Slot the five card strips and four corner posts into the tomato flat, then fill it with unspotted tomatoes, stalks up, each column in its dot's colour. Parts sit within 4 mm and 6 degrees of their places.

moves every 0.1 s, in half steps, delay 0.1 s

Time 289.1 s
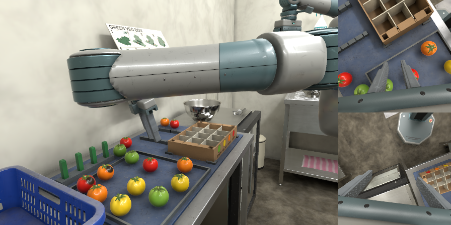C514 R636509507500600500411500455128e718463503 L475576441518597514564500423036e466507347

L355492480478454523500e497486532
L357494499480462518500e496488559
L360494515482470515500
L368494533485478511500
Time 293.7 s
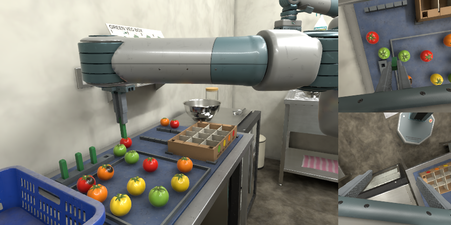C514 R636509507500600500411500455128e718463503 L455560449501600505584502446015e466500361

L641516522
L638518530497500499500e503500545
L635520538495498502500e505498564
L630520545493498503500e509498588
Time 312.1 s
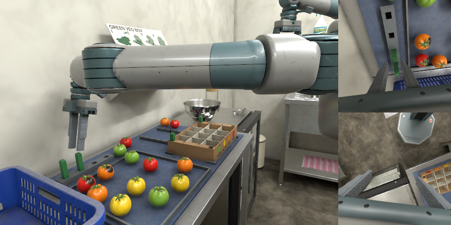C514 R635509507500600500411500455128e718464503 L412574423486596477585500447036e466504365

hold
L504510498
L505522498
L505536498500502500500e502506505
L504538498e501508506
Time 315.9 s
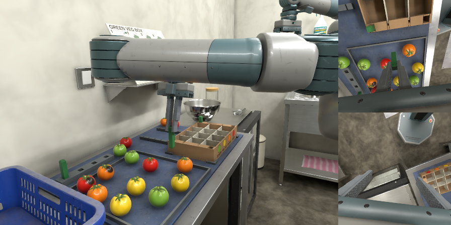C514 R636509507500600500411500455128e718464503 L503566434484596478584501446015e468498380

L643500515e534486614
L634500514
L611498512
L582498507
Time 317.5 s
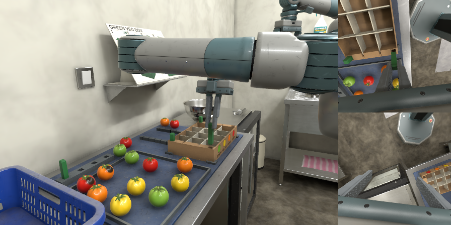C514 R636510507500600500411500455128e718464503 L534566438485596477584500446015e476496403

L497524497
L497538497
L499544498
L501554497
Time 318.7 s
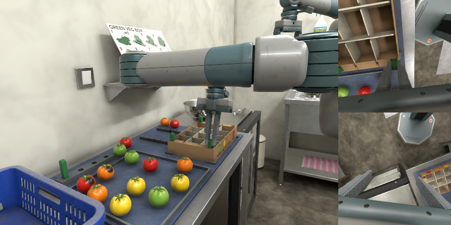C514 R636510507500600500411500455128e718464503 L534583438486596477585500447015e475507403

hold
hold
L498508496
L498502496500500500521
L498500496
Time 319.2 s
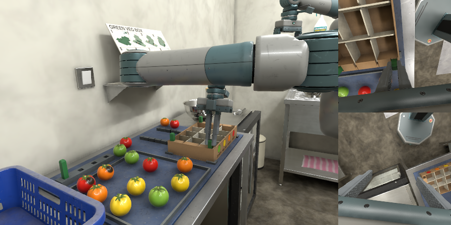C514 R636510507500600500411500455128e718464503 L534583438486596477585500447015e476507403

hold
hold
L500492496
L501474497
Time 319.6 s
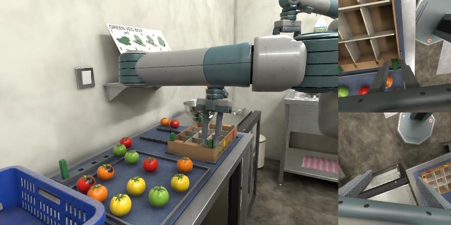C514 R636510507500600500411500455128e718463503 L533583437486596477585500447036e475507403

L497456497
L480446496
L457448488502500499500
L421460481504500498500
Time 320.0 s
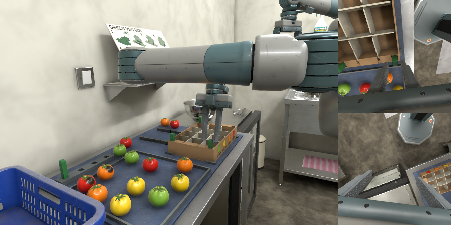C514 R636510507500600500411500455128e718463503 L532576437486596477585500447036e474502400

L391472472506500495500
L370484469506500495500e462492363
L362494466506500495500
L361498468507500497500
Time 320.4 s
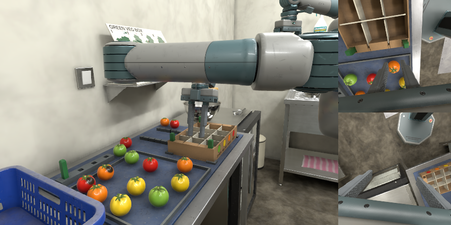C514 R636510507500600500411500455128e718464503 L514572433488597480585499447036e467501378

L361500468507500497500
L361502468508500499500e492510390
L361504468508500499500e497508401
L361502468508500499500e501506410
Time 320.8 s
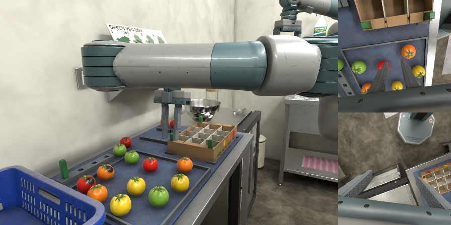C514 R636509507500600500411500455128e718464503 L490572428491598484585499447036e465503357

L361504468507500497500e504508426
L361504468507500497500e505506434
L362502470507500497500
L362502470508500499500
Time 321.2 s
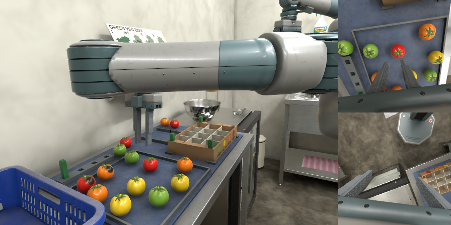C514 R636510507500600500411500455128e718464503 L466573423494599489585499447036e466504344

L363502469508500499500
L363502469508500499500
L362502470507500497500
L362502472507500497500
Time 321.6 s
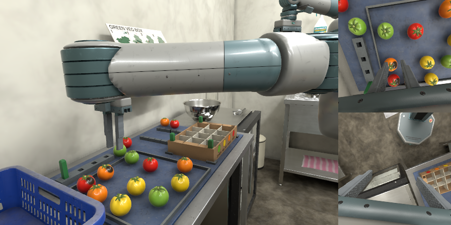C514 R635509507500600500411500455128e718464503 L442574418497600493585499447036e467505340

L362502472508500499500
L367500472508500499500e497498537
L372500474508500499500e494498549
L394500480e494498555
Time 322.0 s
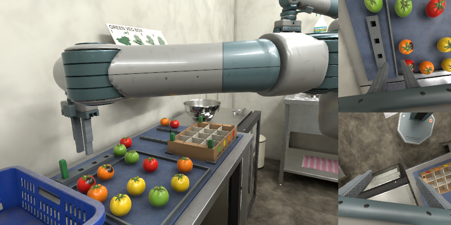C514 R635509507500600500411500455128e718464503 L418574412500600497585499447036e466505344

L423500484504500500500e495500548
L457498493
hold
hold
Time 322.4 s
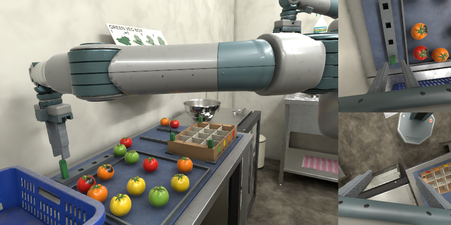C514 R635510507500600500411500455128e718464503 L405575410501600500585499447036e466505350

hold
hold
L503498501
hold
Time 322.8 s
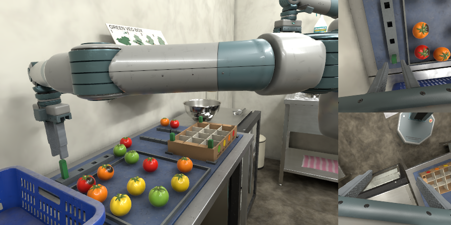C514 R635509507500600500411500455128e718464503 L405575410500600500585500447036e466505350

L503504501500502500500
L506516504500504500500
L506530504
L506540504
L503540503501502502500
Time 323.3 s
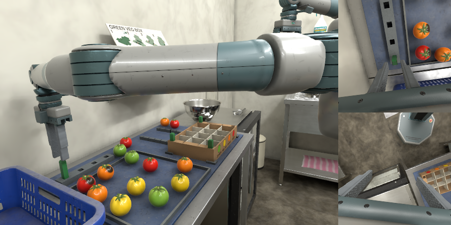C514 R635509507500600500411500455128e718464503 L405578411500600500584500445036e466506351

L503534501
L504522498
hold
hold
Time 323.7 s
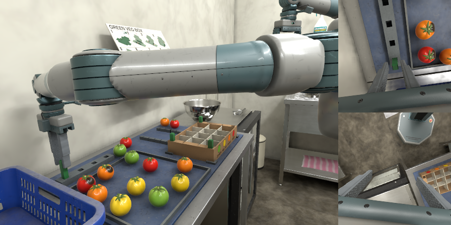C514 R635510507500600500411500455128e718464503 L405584411500600500583500445036e466508351

hold
L502498499500500500464
hold
hold
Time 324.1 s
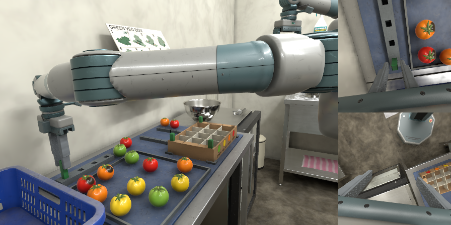C514 R635509507500600500411500455128e718464503 L405584411500600500583500445015e466508351

hold
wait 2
L502476499
L504456500
L510446502
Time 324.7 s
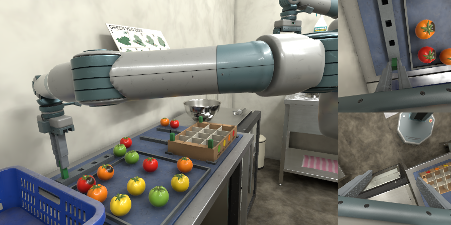C514 R635510507500600500411500455128e718464503 L405583411500600500583500445015e466507351

L520450506
L544456520
L571460536
L597460550
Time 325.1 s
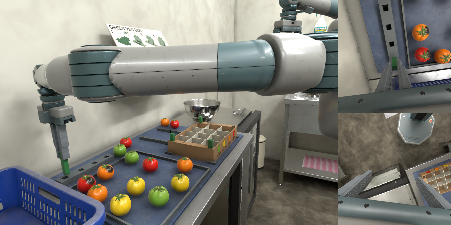C514 R635509507500600500411500455128e718464503 L409575413500600500583501445015e466505348

L613460556
L621458559e501482502
L624458560e499484512
L625458562e498486521
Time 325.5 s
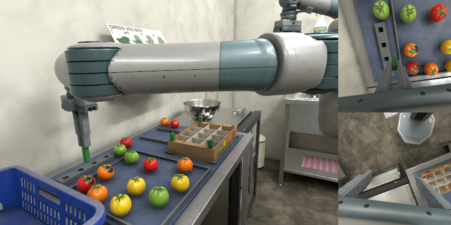C514 R635510507500600500411500455128e718464503 L427569423499600500583501445015e466503346

L625460562e498486529
L623460563
L625460562
L625460562
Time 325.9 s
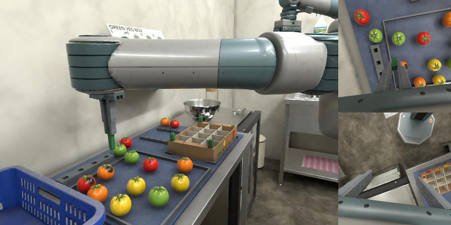C514 R635509507500600500411500455128e718464503 L447562433499600500583501445015e466500351

L625460562499498498500
L623462563
L625466562
L625474562e506478581
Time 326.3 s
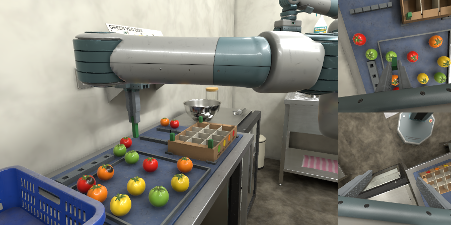C514 R636509507500600500411500455128e718464503 L468556444499600500584500446015e466498361

L625478562e508476582
L626484561
L625490564
L627498563
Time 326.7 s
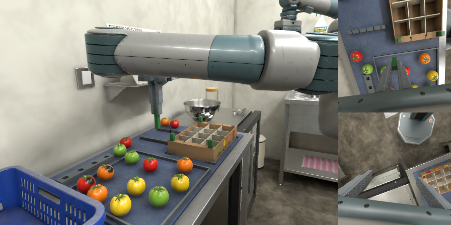C514 R636510507500600500411500455128e718464503 L489553455499600500584500446015e468494375

L627504563
L625510564e531492607
L625516562e536496609
L625520562e544494612
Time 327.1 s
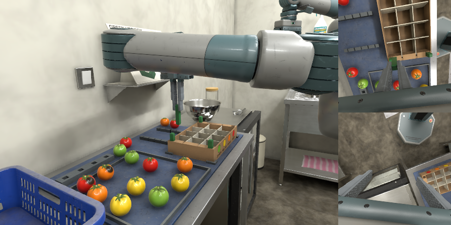C514 R636510507500600500411500455128e718463503 L510554466500600499584500446015e472492393

L625522562
L623522563
L623524563
L622524561
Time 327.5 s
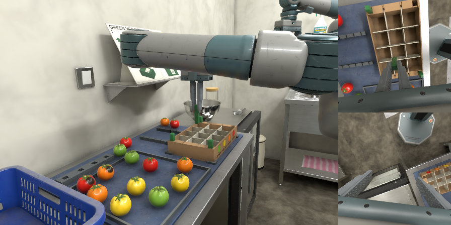C514 R636510507500600500411500455128e718464503 L531558477500600499584500446015e481493412

L622524561
L624522560
L624524560
L621522559e588506592
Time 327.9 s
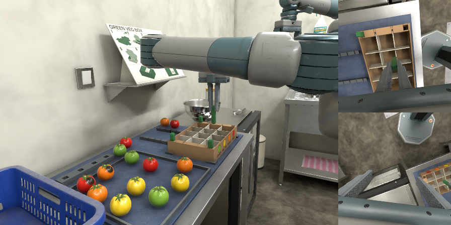C514 R636510507500600500411500455128e718464503 L552562488500600499584500446015e494495430

L614522558e589510585
L591516547e576506567
L568512533502498499500
L537506518
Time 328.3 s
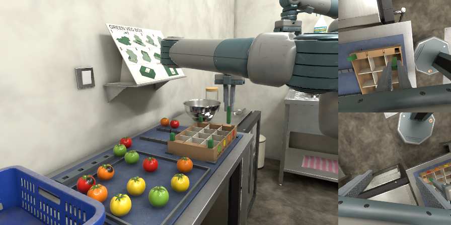C514 R636510508500600500411500455128e718464503 L571566498499600499584500446015e508495443

hold
L504498498
hold
L500498496
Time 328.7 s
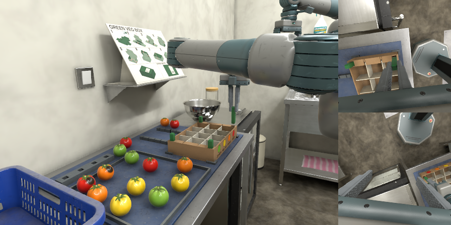C514 R636510507500600500411500455128e718464503 L574567500500600500584500446015e510496444

hold
hold
hold
L498498495
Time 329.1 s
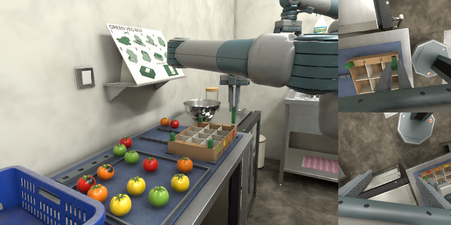C514 R636510508500600500411500455128e718464503 L574567500500600500584500446015e510496444

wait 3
L499498498
hold
L497504499
L496516500
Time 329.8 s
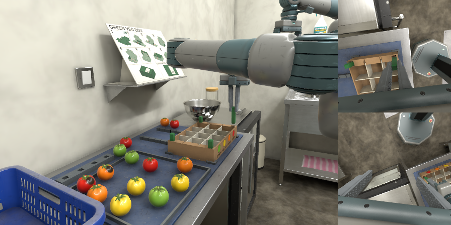C514 R636510507500600500411500455128e718464503 L574567500500600500584500446015e509496444

L494530501
L496540500
L497550499
L499560498
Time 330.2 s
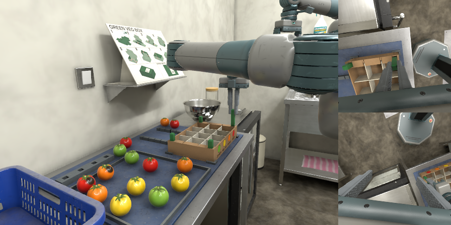C514 R636510507500600500411500455128e718464503 L573572500500600500584500446015e509499444

L499566498
L499564498
L499552498
L499540498
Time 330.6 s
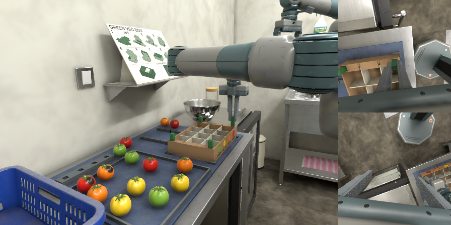C514 R636510507500600500411500455128e718464503 L573581500500600500584500446015e510505445

L499528498
hold
hold
hold
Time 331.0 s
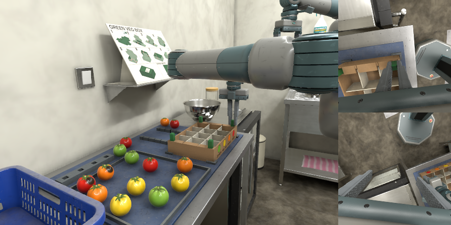C514 R636509507500600500411500455128e718464503 L573583500500600500584500446015e510506445

hold
L499508498
L499502498500500500521
L499500498
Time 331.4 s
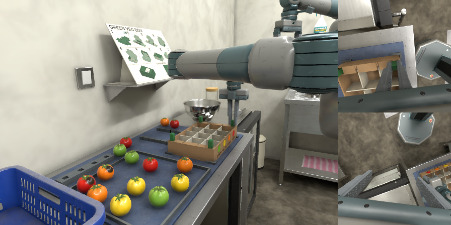C514 R636510507500600500411500455128e718464503 L573584500500600500584500446020e510507445

hold
hold
L499490494
L498476496
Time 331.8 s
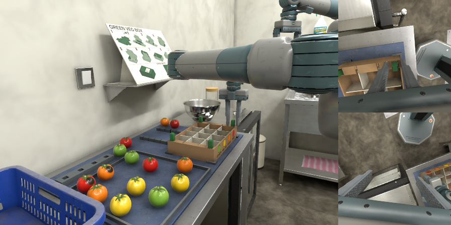C514 R636510508500600500411500455128e718464503 L573584500500600500584500446036e510506445

L496462495
L490456487502502499500
L481460471503506497522
L462466445508510494500
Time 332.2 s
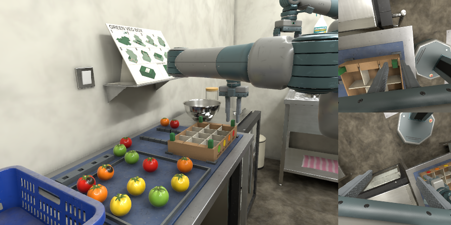C514 R636510508500600500411500455128e718464503 L573578499500600500584500446038e507503443

L444472420512516492500
L426476399513518490500
L419480389513520490500
L418484386512520488500e391504360
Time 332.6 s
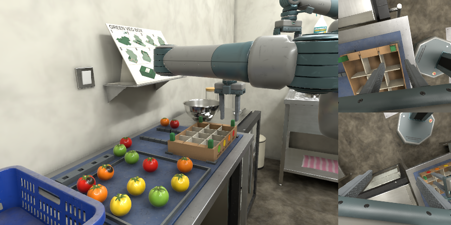C514 R636510507500600500411500455128e718464503 L563574486505600507579501439058e490502426

L420484385512522488500
L421484384512522488500
L421486384512522488500
L421488382509522487500
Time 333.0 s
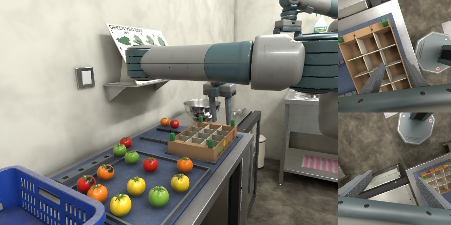C514 R636510507500600500411500455128e718464503 L549571467513598514571501429058e474503399

L421492384509522487500
L420494385509522487500e458514304
L421498384509520487500e473510299
L421502384509520485500e490506298
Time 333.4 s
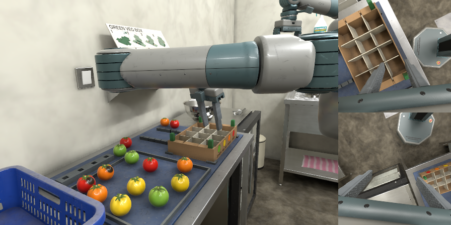C514 R636509507500600500411500455128e718463503 L536570448522596518561501421058e466506366

L423506383509522485500
L421510384509522485500
L421514384509522485500
L423518383509522485500
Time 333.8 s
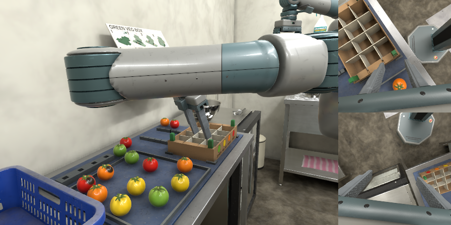C514 R636509507500600500411500455128e718464503 L522571428533592520551500414058e469507332

L424520385509522485500
L424522385507522486500
L424524385506522484500
L424524385506522484500
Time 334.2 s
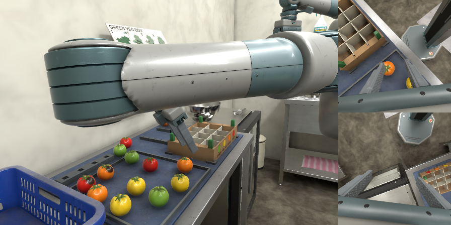C514 R636509507500600500411500455128e718464503 L509575409544587520540501408058e477506309

L426524384506522484500e537496431
L427524386504520485500e532498448
L431522391504520485500e524500461
L444518409503516488500e514500478
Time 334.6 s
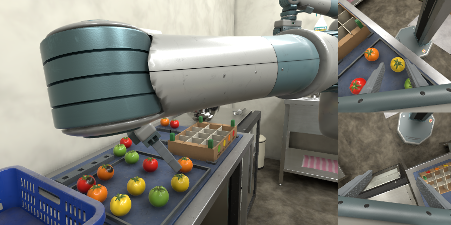C514 R635510507500600500411500455128e718464503 L495579389555582517529501404058e484505298

L458514431501514493500
L476508462
L492502482
L500498496500502500500
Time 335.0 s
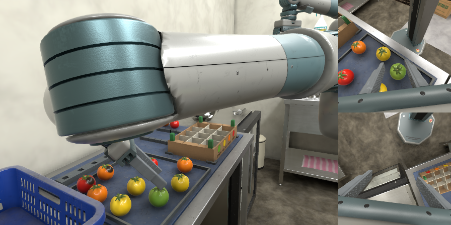C514 R635509507500600500411500455128e718464503 L488582378560579514522501402058e485505296

hold
hold
hold
hold
hold
